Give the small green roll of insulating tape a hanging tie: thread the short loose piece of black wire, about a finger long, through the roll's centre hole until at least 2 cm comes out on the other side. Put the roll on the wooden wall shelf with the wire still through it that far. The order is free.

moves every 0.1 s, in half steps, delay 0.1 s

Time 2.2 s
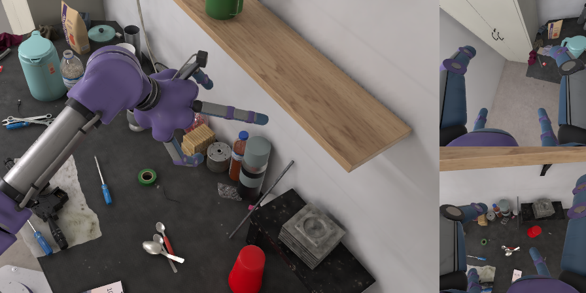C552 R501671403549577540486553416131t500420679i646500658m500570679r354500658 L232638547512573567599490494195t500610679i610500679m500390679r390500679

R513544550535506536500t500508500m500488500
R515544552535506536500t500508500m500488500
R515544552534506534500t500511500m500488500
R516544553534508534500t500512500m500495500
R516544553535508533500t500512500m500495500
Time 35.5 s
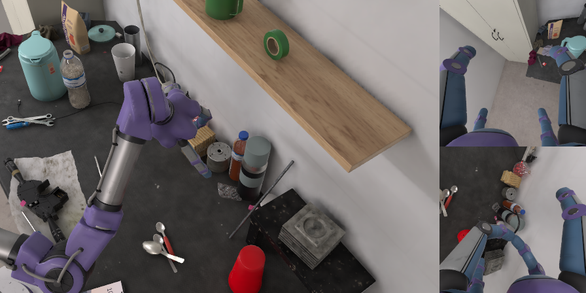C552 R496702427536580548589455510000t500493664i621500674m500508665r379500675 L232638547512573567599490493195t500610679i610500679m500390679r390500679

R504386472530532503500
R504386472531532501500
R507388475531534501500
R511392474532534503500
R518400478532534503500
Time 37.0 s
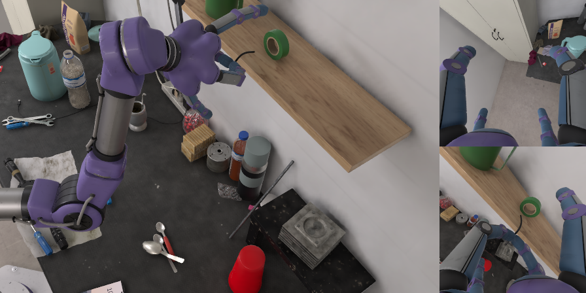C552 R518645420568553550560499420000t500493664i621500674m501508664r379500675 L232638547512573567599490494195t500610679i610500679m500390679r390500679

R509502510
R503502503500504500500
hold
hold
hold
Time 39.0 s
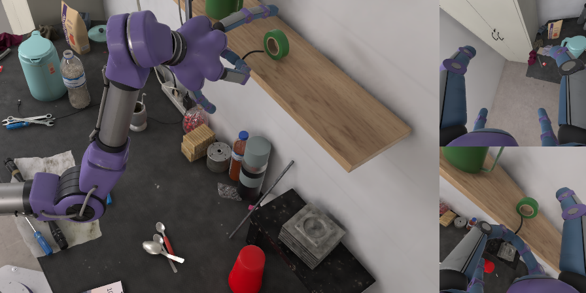C552 R520645422571551548556500417000t500493664i621500674m501508664r379500675 L232638547512573567599490493195t500610679i610500679m500390679r390500679

R524504511503504489500
R522500512
R522496515497502503500
R523496514494502508500
R523496517492500510500
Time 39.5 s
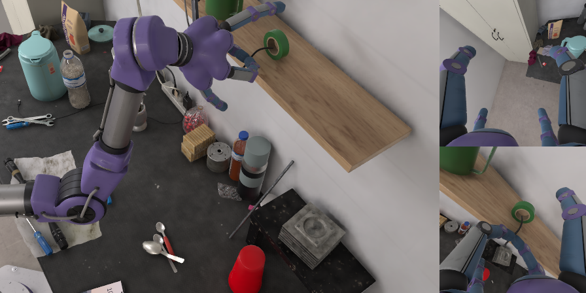C552 R525645425573549547554498416000t500493664i621500674m501508664r379500675 L232638547512573567599490494195t500610679i610500679m500390679r390500679

R522496515492500510500
R522498515492502510500
R522500518491502511500
R523500517491500511500
R522498515491500511500
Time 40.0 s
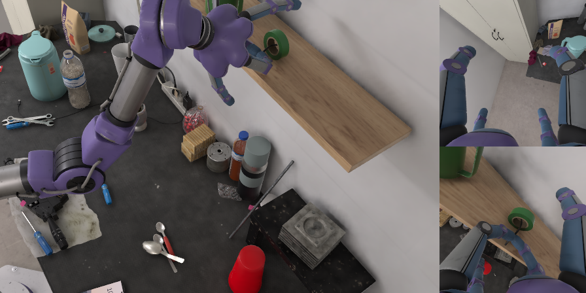C552 R532645429567560543555498416000t500493664i621500674m501508664r379500675 L232638547511573567599490494195t500610679i610500679m500390679r390500679

R519496515492502510500
R515496513494502508500
R508496506
hold
R500500500
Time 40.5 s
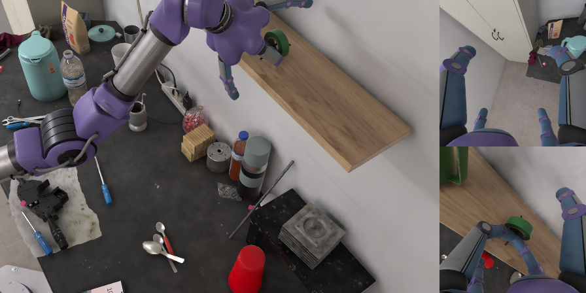C552 R535645432562568539555498416000t500493664i621500674m501508664r379500675 L232638547512573567599490494195t500610679i610500679m500390679r390500679

hold
hold
hold
hold
hold
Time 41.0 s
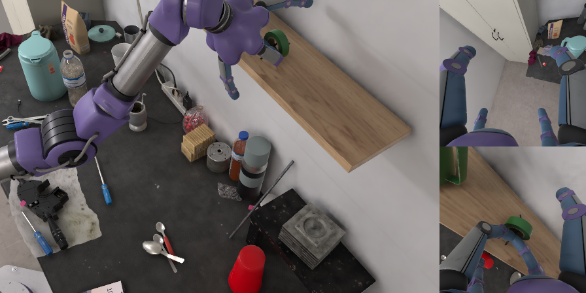C552 R535645432563567539555497416000t500493664i621500674m501508664r379500675 L232638547512573567599490493195t500610679i610500679m500390679r390500679

hold
hold
hold
hold
hold
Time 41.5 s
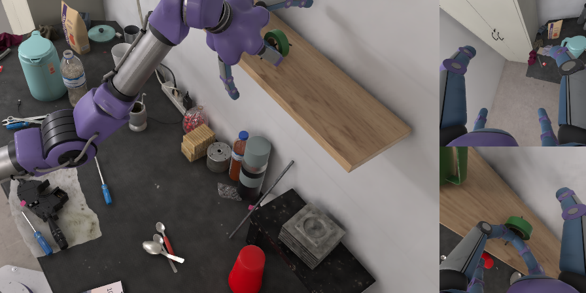C552 R535645432563567539555497416000t500493664i621500674m501508664r379500675 L232638547512573567599490493195t500610679i610500679m500390679r390500679

hold
R500508500
R500516500t500504496
Rt500501497i507500497m499497496r494500496
R500504500t500494498i515500491m499505498r484500490
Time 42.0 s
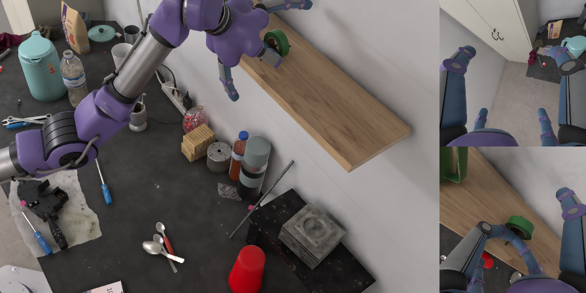C552 R535647432563567539555497416000t500492664i622500674m501508664r378500674 L233638547512573567599490493195t500610679i610500679m500390679r390500679

Rt500489499i521500487m499510499r477500484
Rt500489500i517500488m500511500
Ri512500490m500507501r489500491
Rt500498500
Rm500501500
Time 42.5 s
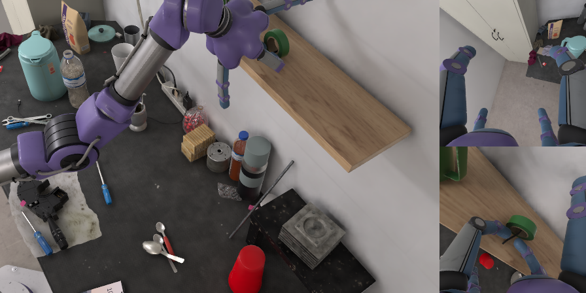C552 R535647432563567539555497416018t500481663i644500660m500518663r355500659 L232638547512573567599490493195t500610679i610500679m500390679r390500679

R500498500
R494488497
R488476492
R474468483503500497500
R463466474505500493500t500494500m500506500
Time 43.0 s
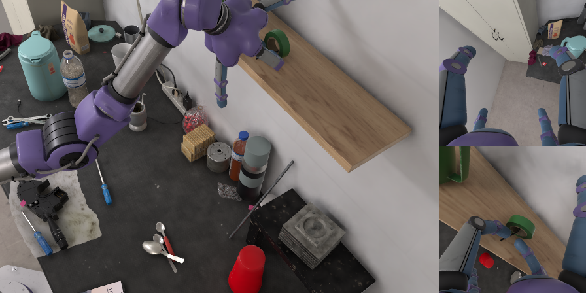C552 R533644431563567539555498416018t500481663i646500657m500519663r354500657 L232638547512573567599490494195t500610679i610500679m500390679r390500679

R454472464509498489500t500484502m500518504
R443478458513498485500t500479511m500529516
R437482455515498484500t500476515m500526516
R437484455513496485500t500484512m500516511
R442484460512496486500m500506503
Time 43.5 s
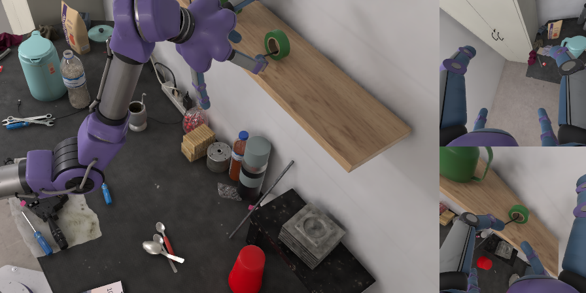C552 R519636421571553546555499416071t500456676i646500657m500547678r354500657 L232638547512573567599490493195t500610679i610500679m500390679r390500679

R448486464510498488500t500495502
R456488470510498491500t500499500
R464490476509496492500t500499500
R478494485
R492498494501498499500
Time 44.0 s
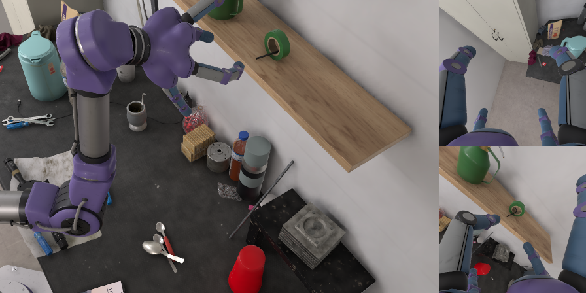C552 R507632413576540551556500417080t500450679i646500657m500550679r354500657 L232638547512573567599490493195t500610679i610500679m500390679r390500679

hold
hold
hold
hold
hold
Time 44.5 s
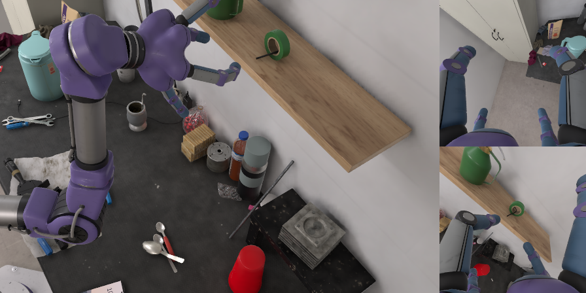C552 R506632412576540552556500417080t500450679i646500657m500550679r354500657 L232638547512573567599490493195t500610679i610500679m500390679r390500679

hold
hold
hold
hold
hold
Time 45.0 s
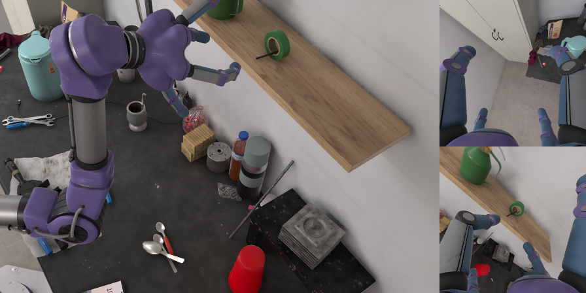C552 R506632412576540552556500417080t500450679i646500657m500550679r354500657 L232638547512573567599490493195t500610679i610500679m500390679r390500679

hold
hold
hold
hold
hold
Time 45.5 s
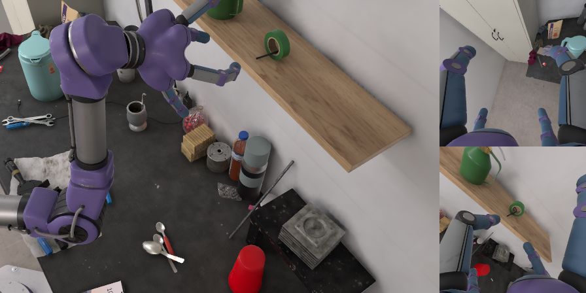C552 R506632412576540552556500417080t500450679i646500657m500550679r354500657 L232638547512573567599490493195t500610679i610500679m500390679r390500679

done
